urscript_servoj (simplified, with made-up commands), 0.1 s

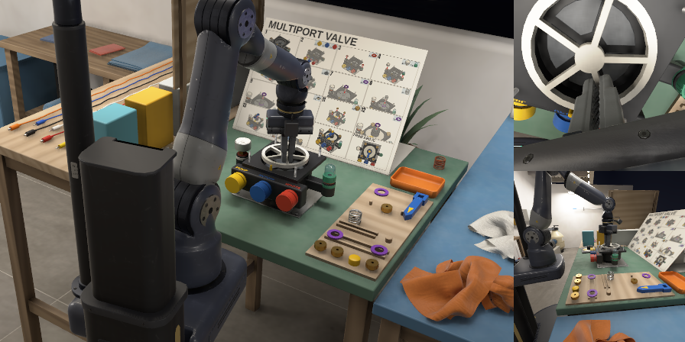R joints 14 24 94 0 61 -38, 453 -97 118, 0 0 -100, 40 -92 0, 5. Torso joints 479. Base. Camera -966 -470 870, 84 27 -48, 32 -95 4
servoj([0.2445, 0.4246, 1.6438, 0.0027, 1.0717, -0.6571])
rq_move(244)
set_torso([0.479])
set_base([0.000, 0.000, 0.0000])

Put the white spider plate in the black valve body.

servoj([0.2440, 0.4354, 1.6545, 0.0023, 1.0510, -0.6478])
rq_move(249)
